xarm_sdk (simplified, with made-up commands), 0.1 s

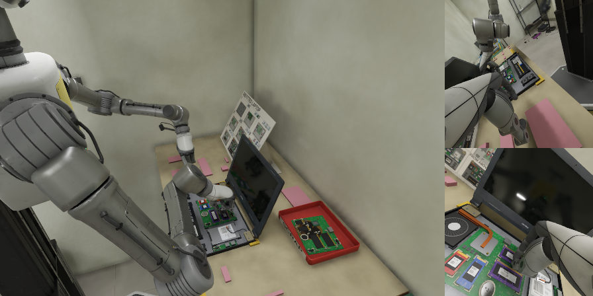R 495 -58 877, 2 0 -100, 97 -22 2, 0, tips 17 39 133, 19 51 133, 7 48 71, -11 45 63. L 473 232 922, 0 0 -100, 22 98 0, 29, tips 15 -19 122, 16 -82 123, 7 -47 80, -11 -43 71. Base. Camera 153 -720 1602, 40 75 -52, 86 -50 -6
right.set_servo_cartesian([495.0, -58.5, 876.5, 179.1, -0.4, 77.1])
right.set_gripper_position(0)
right.move_thumb(16.7, 38.8, 132.9)
right.move_index(19.1, 51.4, 133.3)
right.move_middle(7.3, 47.8, 70.6)
right.move_ring(-11.2, 45.3, 62.6)
left.set_servo_cartesian([472.9, 232.5, 922.1, -180.0, 0.0, 167.2])
left.set_gripper_position(241)
left.move_thumb(14.5, -19.2, 122.3)
left.move_index(16.5, -82.4, 123.2)
left.move_middle(6.8, -47.1, 79.8)
left.move_ring(-10.8, -43.4, 71.2)
base.move(0.0, 0.0, 0.0)

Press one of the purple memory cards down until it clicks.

right.set_servo_cartesian([492.2, -58.3, 880.6, 179.1, -0.4, 77.1])
right.move_thumb(17.7, 41.8, 132.0)
right.move_index(18.7, 55.3, 134.8)
right.move_middle(7.3, 47.8, 72.4)
right.move_ring(-11.2, 45.0, 64.1)
left.set_servo_cartesian([474.0, 232.8, 921.8, -179.9, -0.1, 167.2])
left.set_gripper_position(243)
left.move_thumb(14.2, -19.5, 122.3)
left.move_index(16.1, -82.4, 123.1)
left.move_middle(6.9, -47.1, 79.6)
left.move_ring(-10.8, -43.4, 71.3)
base.move(0.2, 0.0, 0.0)
